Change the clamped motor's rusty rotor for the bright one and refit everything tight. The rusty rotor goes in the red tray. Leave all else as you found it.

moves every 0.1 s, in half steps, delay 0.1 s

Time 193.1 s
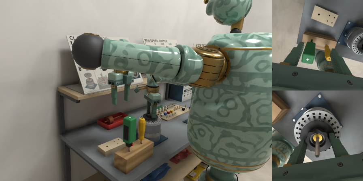C516 R526603494500600500473500596054e587558532 L488571449500600500562500579064e474513378

R501500498501610498500
R500500500501610498500e499486508
R502500501501610498500
R502500501501610498500
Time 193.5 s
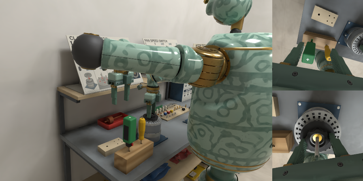C516 R526603494500600499550501586054e587554534 L488571449500600500562500579064e474513378

R502500501501610498500
R502500501501610498500
R501500503501608496500e494484504
R501500503501608496500
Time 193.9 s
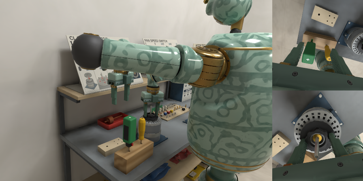C516 R526603494499600499597501524054e586550536 L488571449500600500562500579064e474513378

R503500503501610496500
R503500503501610496500
R504500501501608496500
R504500501499608496500
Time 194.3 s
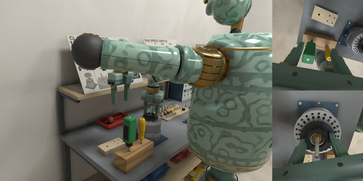C516 R525603494498600500585502447054e585546537 L488571449500600500562500579064e474513378

R506500502499610496500e493482502
R506500502498610495500
R506500502498610495500
R506500500497608497500
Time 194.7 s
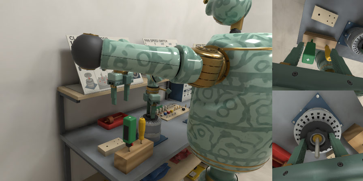C516 R525604494498600501521502402054e584542538 L488571449500600500562500579064e474513378

R506500500497608497500
R506500500497608497500e497484501
R505500498498610499500
R505500498498610499500
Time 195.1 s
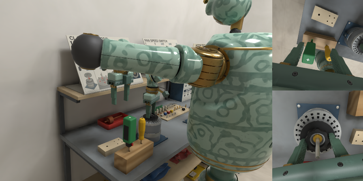C516 R525604494500600501445501417054e582537538 L488571449500600500562500579064e474513378

R505498498498608499500
R505498498498602499500
R505498498498566499500
hold
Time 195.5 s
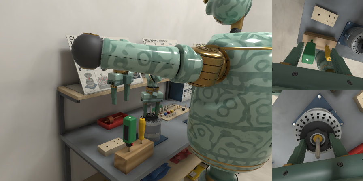C516 R526604495500600501403500477054e581533538 L488571449500600500562500579064e474513378

hold
hold
R503498497498500499510
hold
hold
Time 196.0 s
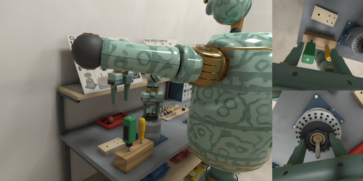C516 R526604494500600501402500482062e581532538 L488571449500600500562500579064e474513378

R500500500500498500500
R500500500500474500500
R501500498500434500500
R503498499499402502500e508526501
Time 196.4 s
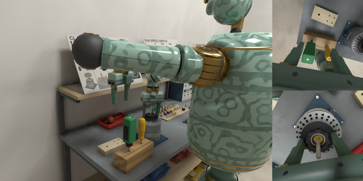C516 R526604494500600500403500475064e581532538 L488571449500600500562500579064e474513378

R502498501499392502500
R502500501500390500500
R500500500500392500500
R501500498499390502500
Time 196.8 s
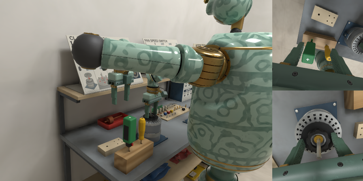C516 R526604494500600500446500416064e583537538 L488571449500600500562500579064e474513378

R500498500499390502500
R500500500500390500500e506526496
R500500500500390500500
R501500498499392502500
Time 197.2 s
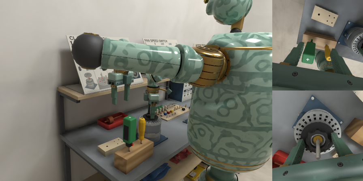C516 R526604494500600500523500403064e584542538 L488571449500600500562500579064e474513378

R501500498499390502500
R502500501499390502500
R502500501499390502500
R500500500499390502500e505522493
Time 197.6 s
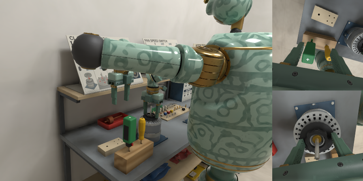C516 R526604494500600499586500448064e585546537 L488571449500600500562500579064e474513378

R501498498499392502500
R501500498501392503500
R502500501501390503500
R502500501500390500500e503522491
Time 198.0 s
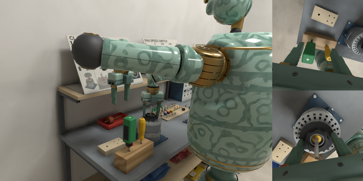C516 R526604494500600499597501526064e586550536 L488571449500600500562500579064e474513378

R500498500500390500500
R501500498499390502500
R501500498499392502500
R502500501499392502500
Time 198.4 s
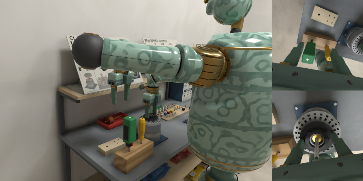C516 R526604494500600499548500587064e587554534 L488571449500600500562500579064e474513378

R500500500499390502500e504522489
R500500500499390502500
R501498498500390500500
R503498499500414500500
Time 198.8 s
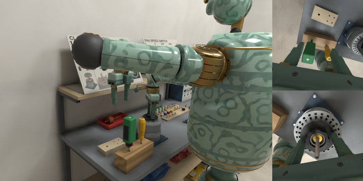C516 R526604494500600499472501596064e588558532 L488571449500600500562500579064e474513378

R502500501500458500500
R500500500
R500500500500500500500
hold
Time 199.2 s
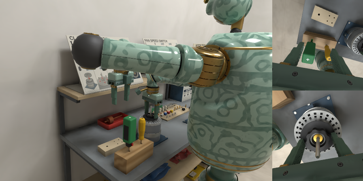C516 R526604494501600500437501578064e588559531 L488571449500600500562500579064e474513378

hold
R501498498499500502460
R501498498500500500460
R503500499500500500460
R503500499500500500490
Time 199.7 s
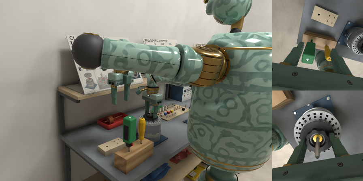C516 R526604494501600500437500578054e588559531 L488571449500600500562500579064e474513378

R503500499500524500490e500504500
R503500499500566500490
R503500499501598498500
R501500498501608498500
